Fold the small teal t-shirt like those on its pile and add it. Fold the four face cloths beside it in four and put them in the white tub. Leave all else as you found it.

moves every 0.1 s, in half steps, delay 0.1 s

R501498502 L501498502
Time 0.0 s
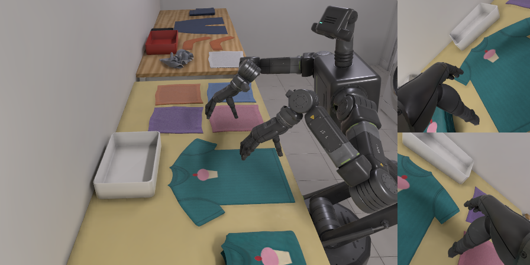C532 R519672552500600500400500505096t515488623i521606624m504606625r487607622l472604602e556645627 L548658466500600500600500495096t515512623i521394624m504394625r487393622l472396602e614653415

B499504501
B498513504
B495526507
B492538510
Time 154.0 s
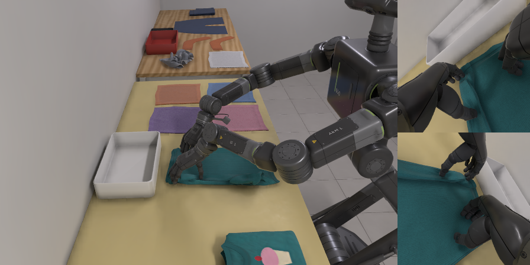C532 R492703524500600500432500427041t515519624i520575625m504574625r487575621l472576609e566643592 L485701488500600500600500504080t515501624i521405625m504406625r487405622l472404607e563641431

Ri501501501 L503508492
Ri501500501 L503504485
L503502476m499501500
Rt500501501 L502502472i499502501
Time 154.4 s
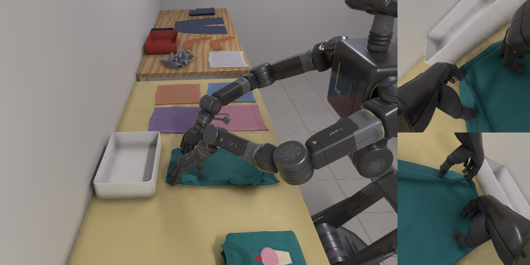C532 R492703524499600500432500427040t515520624i521575626m504575625r487575621l472576609e566643592 L485702487499600501600501504081t515501624i521405625m505405625r487405622l472404607e563641430

L502502472
Ri500501500 L504502473
Rt500501500 L502502472
L502502472t499500500
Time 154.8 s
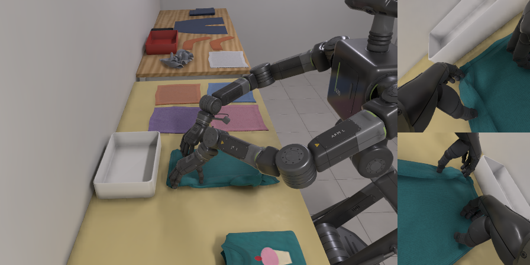C532 R492703524499600500432499427040t515520625i521575626m504575626r487575621l472576609e566643592 L485702483500600501600500504080t516501624i521406626m504406625r487405622l472404607e564641426

R506506500i500500499m499500500 L501500473
L502500475t498499500
Rt500500499 L503500476
L503500476t499500500i500500499
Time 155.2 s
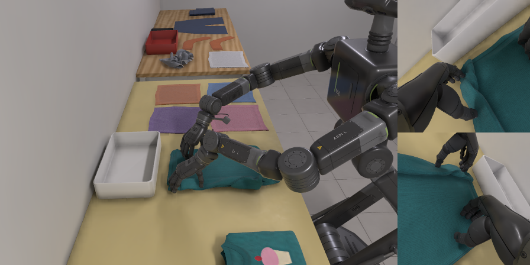C532 R492703524500600500432500427040t515520625i521575625m503575625r487575621l472576609e566643592 L485702478500600500600500504080t515501624i521406626m504406625r487405622l472404607e565641423

Rm501500500 L503498476t501500500
Rm501499500 L502500477t501500500
L502500477
R503506500i500499500 L502500477
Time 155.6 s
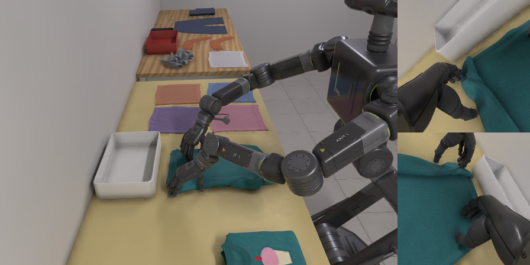C532 R492703524499600500432500427040t515520624i521575625m504575625r487575621l472576609e566643592 L485703473500600500600500504079t515501624i521406625m504406625r487405622l472404607e567642419

Ri500499501 L503500479m501499500
L503500476i500499500
Rt501500501 L502500477
L500500476
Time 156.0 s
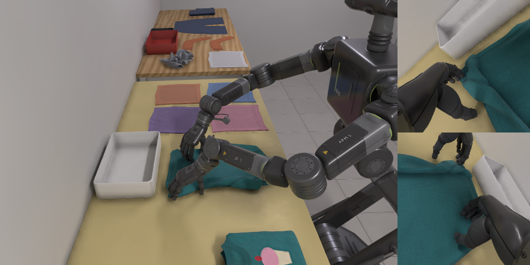C532 R492703523499600500432499427040t515519624i521574626m504574625r487575621l472576609e566643592 L486703469500600500600500504079t515500624i521406625m504406625r487405622l472404607e568642416

L502500480i500500501
L502500487
L502500496m499500501
Li500501500
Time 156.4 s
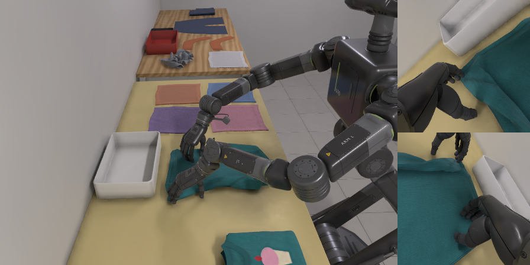C532 R492703523499600500432499427039t515519625i521574626m504574625r487575621l472576609e566643592 L486703465500600500600500504080t515500624i521405625m505405625r487405622l472404607e569641414

Li500502500
hold
Rm500501501
Rt501500500
R507502502t501505499i500495499m500496500r500496500l500495500 L502498499t500496500i500503500m500503500r500504500l500503501
R510484502502498499500t500506500i500494500m500494500r500491500l500494500 L500486500t500490500i500509500m500509500r500510500l500508502
R514464501502496499500i500494500r500490500 L497474500t500488500i500511500m500511500r500512500l500510502
R517446499500492500500t500504500i500495500m500494500r500495500l500495500 L496468501t500488500i500511500m500512500r500512500l500511501
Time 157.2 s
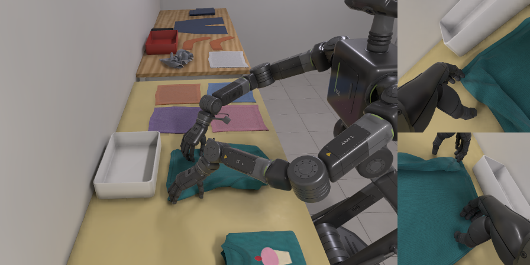C532 R493702524500600500432500426033t515523624i521570625m504571626r487571621l472573609e566643593 L486702465500600500600500504073t515497624i521409626m504408626r487409622l472408608e569641413

R527446495500488500500t500505500i500495500m500494500r500497500l500495500 L496470501499500498500t500489500i500511500m500512500r500512500l500512500
R539454487500484500500t500505500i500496500 L496478501t500490500i500512500m500512500r500512500l500512500
R550466478500480500500t500509498i500495499m500497499r500495500l500494500 L494482500t500491500i500512500m500513500r500512500l500512500
R561472466499478498500t499500500i500499500m500499500r500500501l500499500 L493488498t500491500i500511500m500508500r500505500l500506500
